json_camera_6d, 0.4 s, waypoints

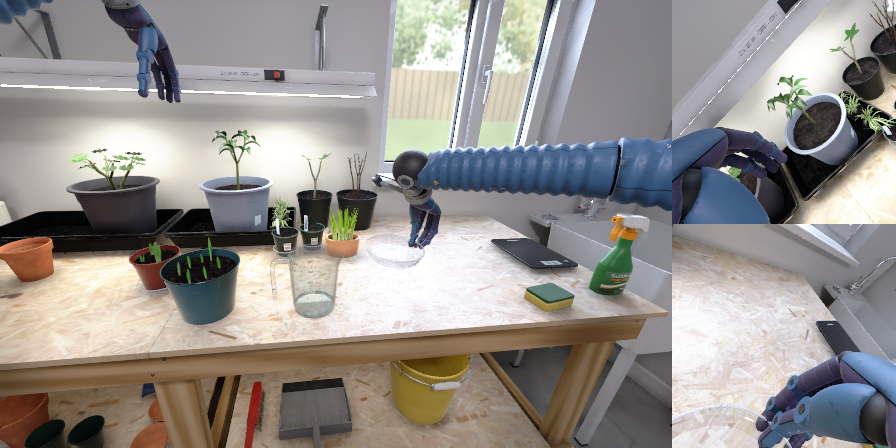R 213 49 787, -12 91 40, 79 -16 60, 0, tips 14 37 143, 25 48 145, 6 48 144, -11 45 139. L -364 -268 586, -2 94 35, 13 35 -93, 116, tips 15 27 139, 23 -111 142, 6 -111 142, -10 -112 137. Camera 443, 2 -93 -36
{"right": {"position": [0.213, 0.049, 0.787], "rotation": [-0.607, -0.383, 0.696, 0.786, -0.159, 0.598], "gripper": 0.000, "thumb": [0.014, 0.037, 0.143], "index": [0.025, 0.048, 0.145], "middle": [0.006, 0.048, 0.144], "ring": [-0.011, 0.045, 0.139]}, "left": {"position": [-0.364, -0.268, 0.586], "rotation": [0.991, -0.025, 0.128, 0.129, 0.353, -0.927], "gripper": 0.116, "thumb": [0.015, 0.027, 0.139], "index": [0.023, -0.111, 0.142], "middle": [0.006, -0.111, 0.142], "ring": [-0.010, -0.112, 0.137]}}

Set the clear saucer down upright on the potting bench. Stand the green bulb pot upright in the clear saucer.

{"right": {"position": [0.227, 0.113, 0.815], "rotation": [-0.611, -0.334, 0.717, 0.787, -0.159, 0.596], "gripper": 0.000, "thumb": [0.018, 0.075, 0.134], "index": [0.017, 0.026, 0.133], "middle": [0.005, 0.035, 0.136], "ring": [-0.010, 0.039, 0.135]}, "left": {"position": [-0.364, -0.268, 0.586], "rotation": [0.991, -0.025, 0.128, 0.129, 0.354, -0.926], "gripper": 0.116, "thumb": [0.015, 0.027, 0.139], "index": [0.023, -0.111, 0.142], "middle": [0.006, -0.111, 0.142], "ring": [-0.010, -0.112, 0.137]}}
